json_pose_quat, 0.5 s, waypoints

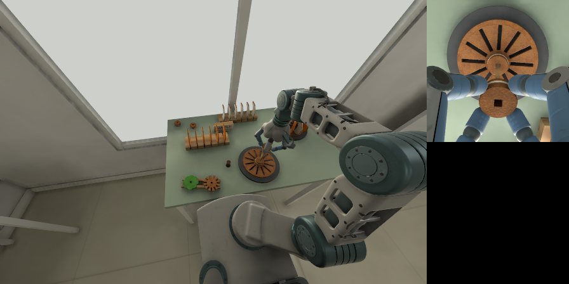R 349 -173 176, 1 0 -100, 67 74 0, 38, tips 0 -29 156, 30 0 157, 0 28 157, -27 0 157. Base. Camera 13 149 724, 59 -11 -80, -18 -98 0
{"arm": {"position": [0.349, -0.173, 0.176], "rotation": [0.004, 0.359, 0.933, 0.000], "gripper": 0.038, "thumb": [0.000, -0.029, 0.156], "index": [0.030, 0.000, 0.157], "middle": [0.000, 0.028, 0.157], "ring": [-0.027, 0.000, 0.157]}, "base": [0.000, 0.000, 0.000]}

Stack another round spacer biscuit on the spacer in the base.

{"arm": {"position": [0.351, -0.174, 0.130], "rotation": [0.000, 0.352, 0.936, 0.004], "gripper": 0.024, "thumb": [0.000, -0.021, 0.153], "index": [0.015, 0.000, 0.151], "middle": [0.000, 0.013, 0.150], "ring": [-0.012, 0.000, 0.150]}}
